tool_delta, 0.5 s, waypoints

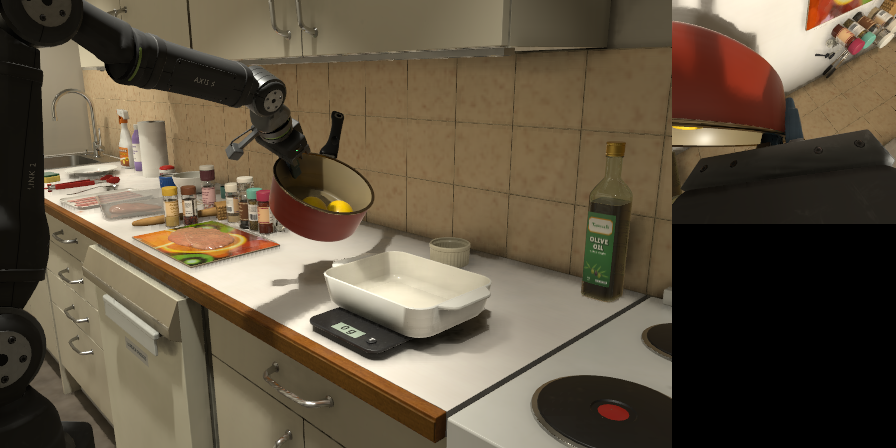R -93 201 1202, 18 74 65, -71 -36 60, 6. Camera 430, -1 26 97, 100 2 0

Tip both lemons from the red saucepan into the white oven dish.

R463419425470495524494
